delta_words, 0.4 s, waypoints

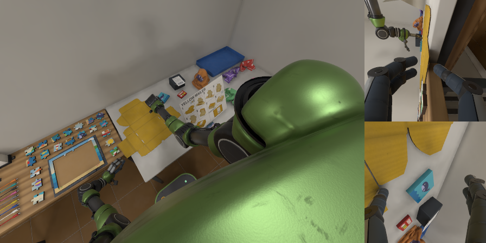R -201 814 655, -23 62 75, -60 -70 39, 126, tips 0 -74 146, 12 74 147, -12 73 147. L -413 871 190, 53 6 85, -3 100 -5, 27, tips 0 23 146, 12 -21 146, -12 -21 146. Base. Camera 882, 0 86 50, 100 0 0

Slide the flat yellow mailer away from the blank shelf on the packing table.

R down 1 tipaway 0t500499500i500500500m500500500 L right 21 down 7 away 34 tipaway 0 open 1t500500500i500500500m500500500 B500500500
